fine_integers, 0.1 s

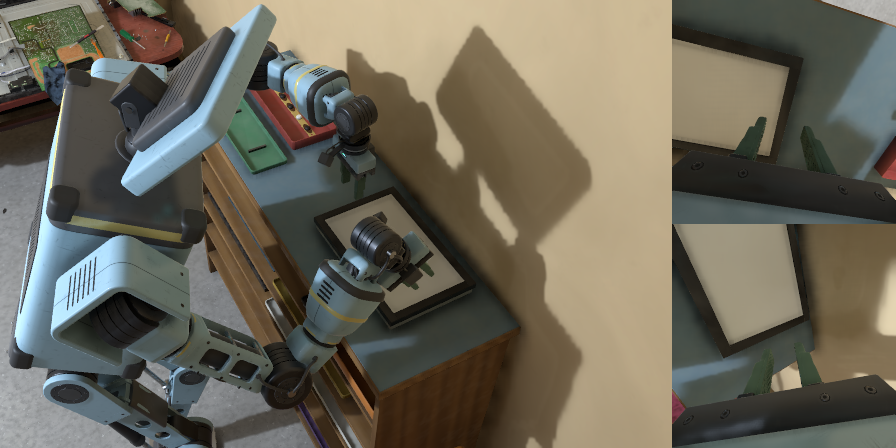R 586 -94 137, 52 20 -83, 78 28 56, 30. L 499 216 101, 0 0 -100, -35 94 0, 49. Camera 248 -1037 1364, 11 67 -74, 99 -15 2
58588,-9409,13731,15629,22348,6922,3000,49898,21590,10081,-5619,30908,32,4863

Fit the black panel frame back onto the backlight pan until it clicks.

58571,-9406,13733,15628,22349,6923,3000,47699,20857,12981,-5617,30936,71,5985
